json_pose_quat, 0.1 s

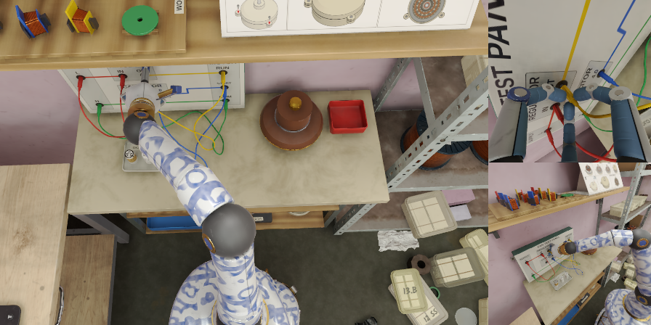R 679 178 205, 83 6 -56, -55 28 -79, 14, tips 0 -14 131, 13 7 132, -14 7 132. Base. Camera 55 -16 1129, 36 -4 -93, -13 -99 -1
{"arm": {"position": [0.679, 0.178, 0.205], "rotation": [0.392, -0.541, 0.697, -0.262], "gripper": 0.014, "thumb": [0.000, -0.014, 0.131], "index": [0.013, 0.007, 0.132], "middle": [-0.014, 0.007, 0.132]}, "base": [0.000, 0.000, 0.000]}

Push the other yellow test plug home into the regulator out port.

{"arm": {"position": [0.673, 0.179, 0.204], "rotation": [0.435, -0.503, 0.684, -0.299], "thumb": [0.000, -0.015, 0.131], "middle": [-0.013, 0.007, 0.132]}}
